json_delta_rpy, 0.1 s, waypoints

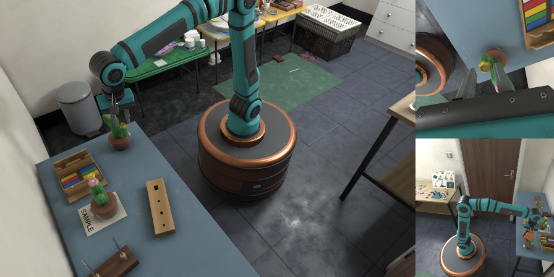R 702 -169 156, -2 -8 -100, 88 -48 2, 33. Base. Camera 1120 507 836, -56 -40 -72, -58 81 0

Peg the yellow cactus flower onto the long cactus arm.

{"arm": {"position": {"x": 1.0, "y": 3.8, "z": 56.9}, "rotation": {"roll": 0.1, "pitch": -0.4, "yaw": 0.0}, "grip": 0.54}, "base": {"forward": -0.1, "left": -0.2, "turn_left": 0.0}}
